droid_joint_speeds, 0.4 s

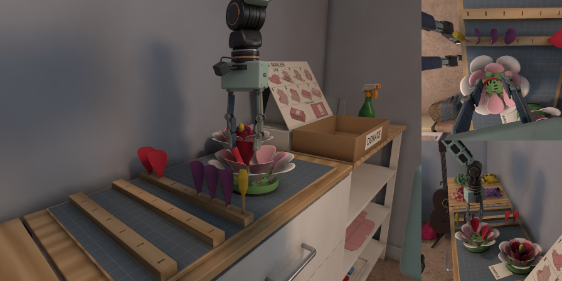R joints 25 33 8 109 -4 40 -120, 471 -140 945, -1 3 -100, 97 25 0, 50. Torso joints 415. Base. Camera 75 369 1108, 69 -68 -25, -71 -70 -3

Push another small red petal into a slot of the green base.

[0.02, 0.07, -0.01, -0.01, -0.01, -0.06, -0.02, 0.64, 0.000, 0.000, 0.000, 0.000]
